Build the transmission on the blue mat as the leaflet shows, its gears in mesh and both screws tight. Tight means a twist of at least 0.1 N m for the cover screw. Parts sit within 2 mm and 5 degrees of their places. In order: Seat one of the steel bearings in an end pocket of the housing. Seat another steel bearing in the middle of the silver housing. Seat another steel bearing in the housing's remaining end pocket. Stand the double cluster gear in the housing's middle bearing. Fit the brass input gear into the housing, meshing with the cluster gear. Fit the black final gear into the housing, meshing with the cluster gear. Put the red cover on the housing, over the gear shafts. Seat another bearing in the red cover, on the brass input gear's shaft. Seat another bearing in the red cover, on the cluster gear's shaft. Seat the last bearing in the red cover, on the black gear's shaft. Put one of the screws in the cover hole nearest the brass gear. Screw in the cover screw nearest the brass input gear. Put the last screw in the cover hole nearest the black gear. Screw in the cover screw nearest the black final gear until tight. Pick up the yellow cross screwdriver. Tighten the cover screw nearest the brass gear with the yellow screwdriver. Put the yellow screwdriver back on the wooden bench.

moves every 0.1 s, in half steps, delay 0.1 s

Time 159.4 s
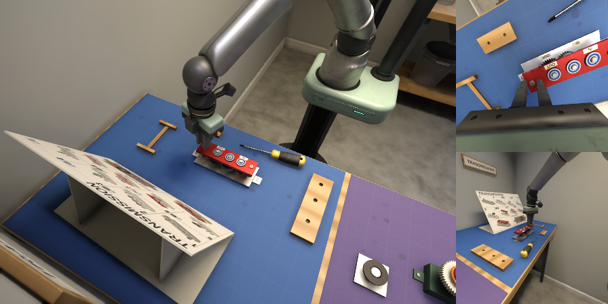C552 R493646372500600500578500438018e558543418

R500500500500384500500
R500500500500384500500
R500502500500384500500
R500502500500384500500
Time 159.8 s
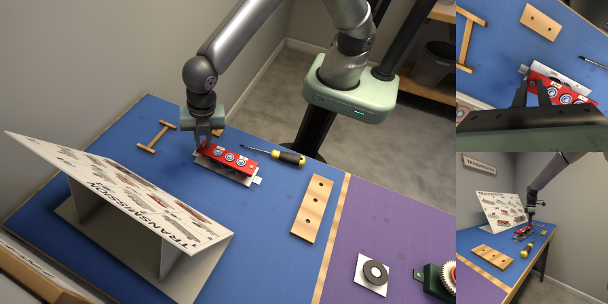C552 R493646372500600500597500523018e553544424

R500502500500384500500
R500502500500384500500
R500504500500384500500
R500506500500384500500
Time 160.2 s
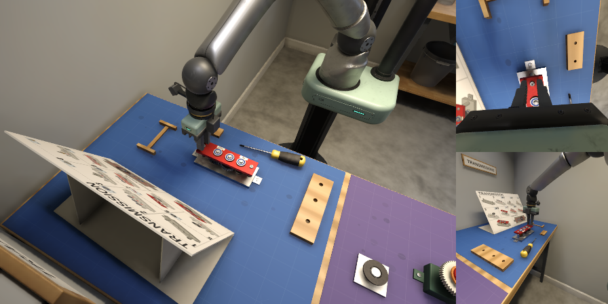C552 R493647372500600500543500590018e549545430

R500504500500400500482
R500502500500484500500
R500502500500572500500
R500502500500610500500
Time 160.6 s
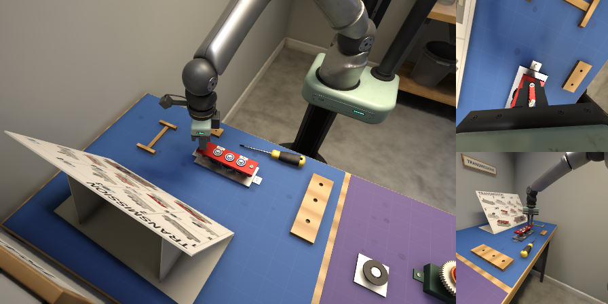C552 R493647372500600500508500600009e545547433

R500502500500616500500
R500502500500618500500
R500502500500618500500
R500502500500616500500
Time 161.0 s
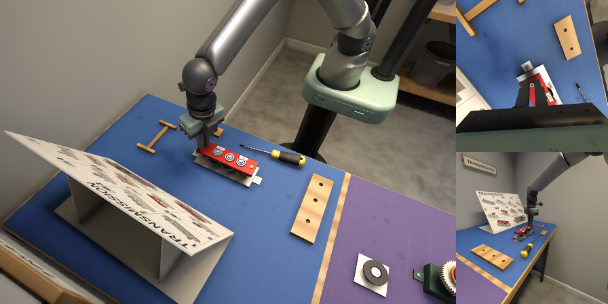C552 R493647372500600500583500556009e550545428

R500502498502616500500
R500502498502616500500
R498502498500616500500
R498502498500616500500
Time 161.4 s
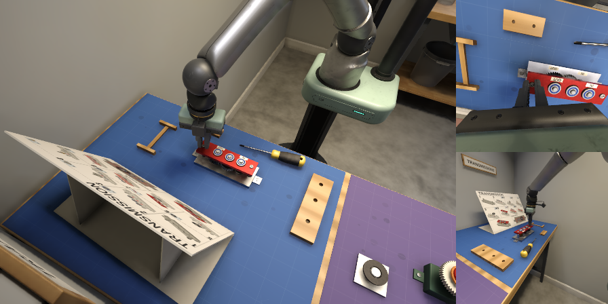C552 R494647372500600500598500481009e555544421

R498502500500616500500
R498502500500616502500
R498502500500618502500
R498502500500618500500
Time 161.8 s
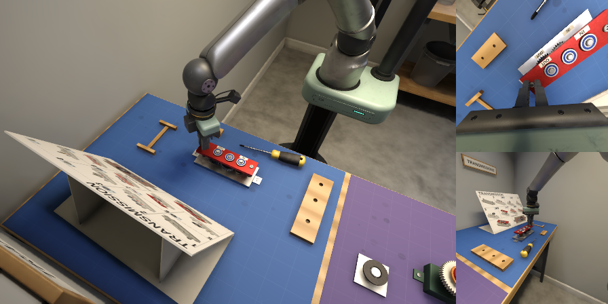C552 R494647372500600500547500412009e560544415

R498502500500616500500
R498502500502616500500
R498502500502616500500
R498502500502616500500
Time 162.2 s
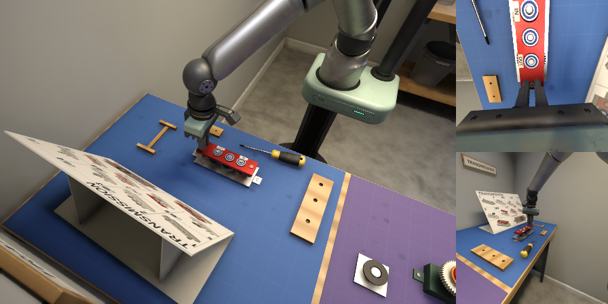C552 R494647372500600500450500413009e564545409

R498502502500616500500
R498502502500616500500
R498502502502616500500
R498502502502618500500
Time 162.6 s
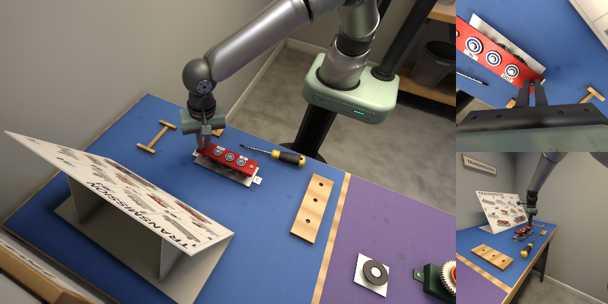C552 R494647372501600499401500484009e568548403

R500500502502608500500
R500500502502566500500
hold
R500500502500504500500
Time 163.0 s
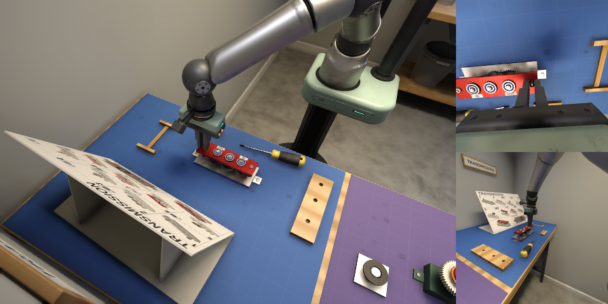C552 R493647372501600500411501546009e572551397

hold
R500500502500496500510
R500498502500478500508
R500494500500460500500
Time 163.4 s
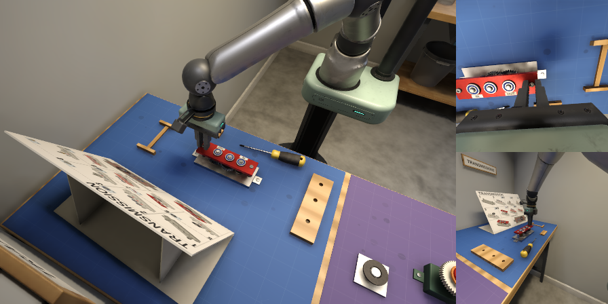C552 R493647372500600500410501543019e572551397

R500496498500452500500
R500500500500452502500
R500504500500452502500
R500504500500462500483
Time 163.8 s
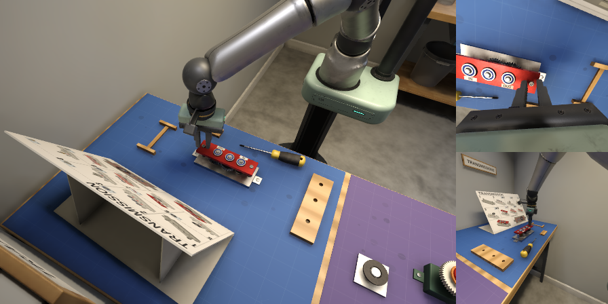C552 R493647372500600500400500509017e570549400

R500504500500508498500
R500502500500556500500
R500502500500578500500
R500502500500584500500
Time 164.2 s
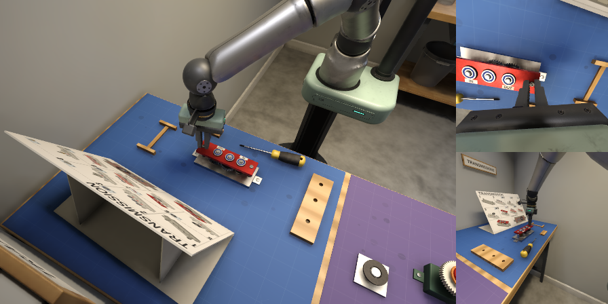C552 R493647372500600500403500525009e570549399

R500502500500584500500
R500502500502578500500
R500502500502548500500
R500502500500516500500
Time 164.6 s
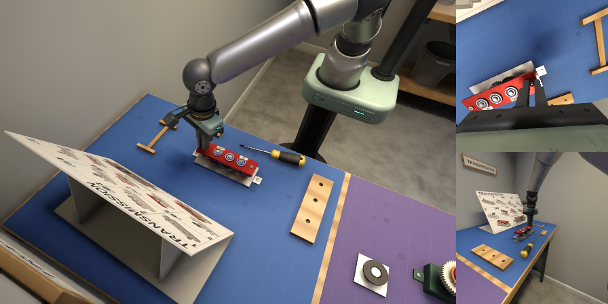C552 R493647372500600500430500571009e573552395

hold
hold
R500500500500466500510
R500496500500430500509
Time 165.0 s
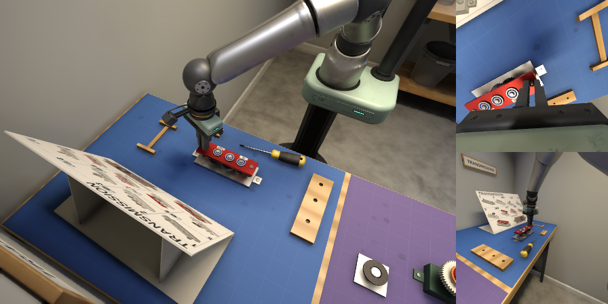C552 R493647372500600500432500573010e573553395

R498496500500420500500
R500500500500418500500
R500504500500418500500
R500502500500430500482
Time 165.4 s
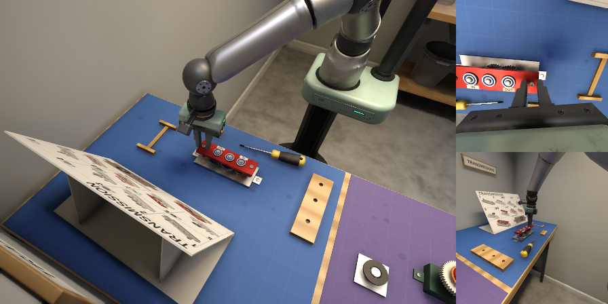C552 R493647372500600500402500520018e571550399

R500502500500488500500
R500502500500550500500
R500502500500578500500
R500502500500584500500
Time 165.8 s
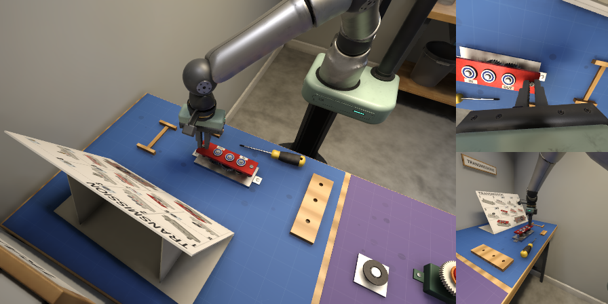C552 R493647372500600500403500525009e570549399

R500502500500584500500
R498502500500578500500
R498502500500550500500
hold
